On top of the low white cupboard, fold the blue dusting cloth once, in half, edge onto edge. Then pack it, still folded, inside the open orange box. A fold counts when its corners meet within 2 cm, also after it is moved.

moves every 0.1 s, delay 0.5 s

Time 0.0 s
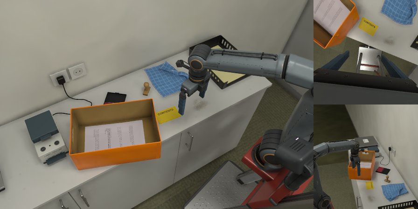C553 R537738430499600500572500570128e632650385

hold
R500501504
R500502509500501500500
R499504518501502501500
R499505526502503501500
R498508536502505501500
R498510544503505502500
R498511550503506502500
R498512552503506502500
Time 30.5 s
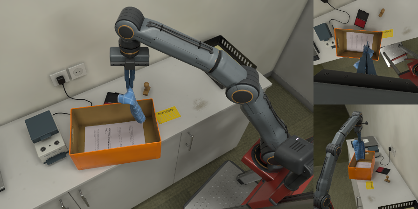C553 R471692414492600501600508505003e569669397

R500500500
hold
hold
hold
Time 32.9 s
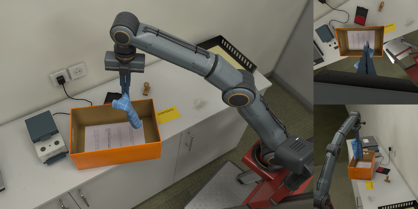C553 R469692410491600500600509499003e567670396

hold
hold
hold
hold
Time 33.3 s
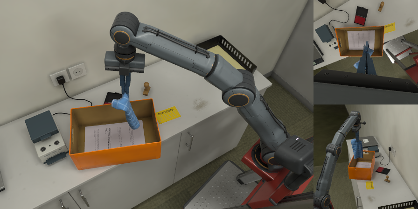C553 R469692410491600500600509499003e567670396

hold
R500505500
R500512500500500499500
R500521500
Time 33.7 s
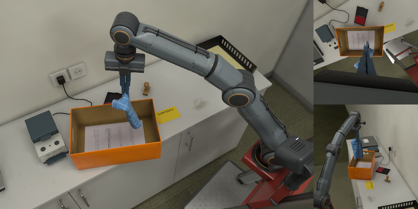C553 R469692410491600500600509499003e567670396

R500530500500499499500
R501536500500499498500
R501542501500499498500
R501546501500499498500
R501546500500499498500
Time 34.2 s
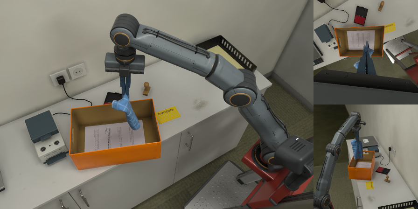C553 R469694410492600500600508499003e568669396

R500546500500499497500
R500545500500499497500
R494542500500499498500
R487538499500498499500
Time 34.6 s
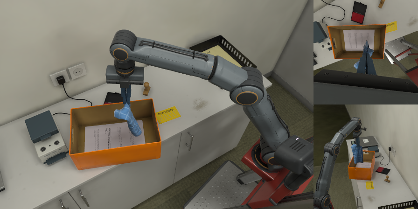C553 R469713410495600500600505501003e574665395

R479532499
R474527499500498500500
R471525499500498500500
R471525499500498501500
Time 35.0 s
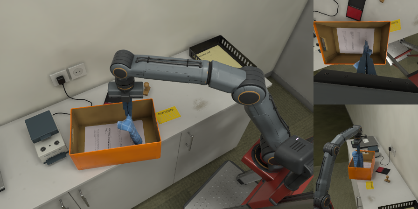C553 R469733410499600500600501502003e572666395

R471525500500498501500
R472526500500498501500
R473528500500498500500
R475528500500497500500
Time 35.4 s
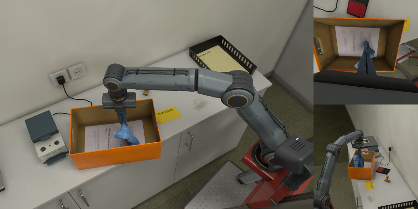C553 R459747410501600500600499505003e561675396

R475529500500497501500
R476529500500498501500
R478529500500498500500
R479529500500498500500
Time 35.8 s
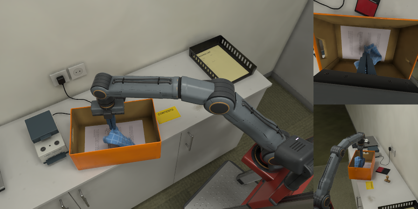C553 R448757410500600500600500508003e552683397

R483524500501498501500
R488521500
R491519500500499501500
R492519500
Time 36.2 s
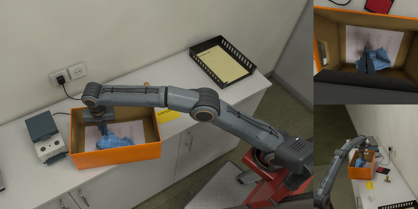C553 R437770410500600500599500512003e541697397

R494516500500499500500
R495513500
R497507500500499500500
hold
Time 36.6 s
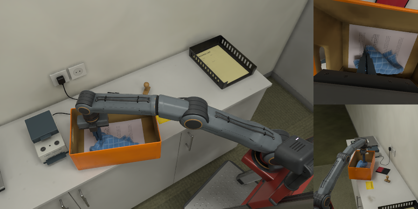C553 R429781409500600500599500515003e534709398

hold
hold
hold
hold
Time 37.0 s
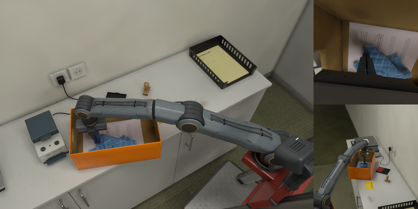C553 R426788410500600500599500516003e531716398

R502495500500501500500
R505489501
R509481501500502500500
R512475502500504500500
R515468502500505500500
R518465502500505499500
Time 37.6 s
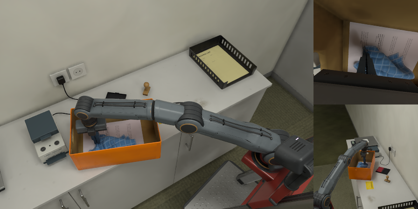C553 R426789410500600500599500517003e531716398

R520463502500506499500
R521463503500506500500
R522464503500507500500
R524466503500508499500
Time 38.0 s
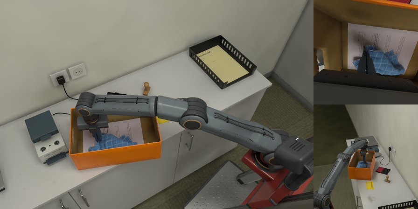C553 R429781410500600500599500513003e535708398

R526468503500509499500
R527468503500510500500
R528469503500510500500
R528470503500509499500
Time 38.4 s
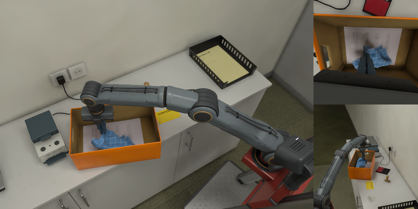C553 R439763411499600500600501503003e545691398

R529471503500509499500
R530474503500510499500
R530478503500509500500
R529484503500509500500
